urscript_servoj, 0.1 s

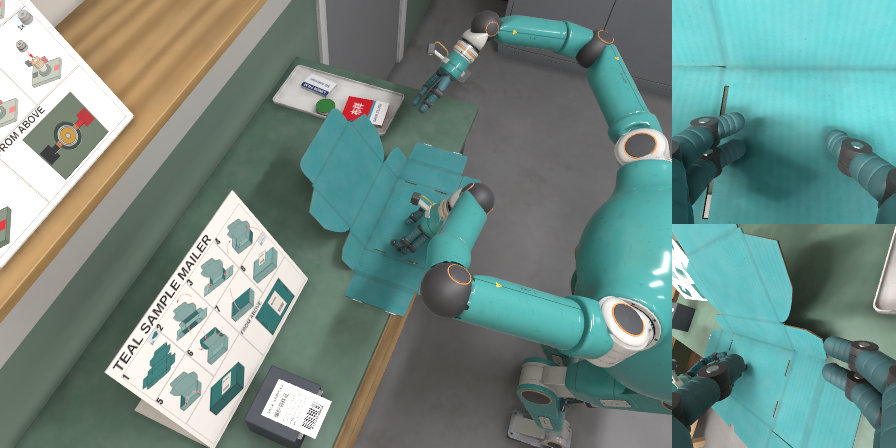R joints 99 89 -45 94 -56 60 -73, 614 -222 162, 38 69 -61, 34 -72 -61, 60, tips 0 -40 145, 12 38 146, -12 38 147. L joints 140 53 -99 121 -115 79 12, 547 62 23, 61 7 -79, 1 -100 -8, 62, tips 0 41 146, 12 -38 146, -12 -38 146. Torso joints 302. Base. Camera 338 827 1199, 26 -51 -82, -91 -41 -4
servoj([1.7210, 1.5462, -0.7872, 1.6365, -0.9841, 1.0528, -1.2660]) # right
rq_move(133) # right
set_thumb([0.000, -0.040, 0.145]) # right
set_index([0.012, 0.038, 0.146]) # right
set_middle([-0.012, 0.038, 0.147]) # right
servoj([2.4488, 0.9264, -1.7284, 2.1153, -2.0031, 1.3874, 0.2144]) # left
rq_move(130) # left
set_thumb([0.000, 0.041, 0.146]) # left
set_index([0.012, -0.038, 0.146]) # left
set_middle([-0.012, -0.038, 0.146]) # left
set_torso([0.302])
set_base([0.000, 0.000, 0.0000])

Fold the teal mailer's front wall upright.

servoj([1.9397, 1.6673, -0.9938, 1.8977, -1.1983, 1.0496, -0.7311]) # right
set_middle([-0.012, 0.037, 0.147]) # right
servoj([2.4201, 0.9372, -1.6908, 1.9647, -1.7740, 1.3223, 0.0212]) # left
set_thumb([0.000, 0.040, 0.146]) # left
set_index([0.012, -0.036, 0.146]) # left
set_middle([-0.012, -0.035, 0.147]) # left
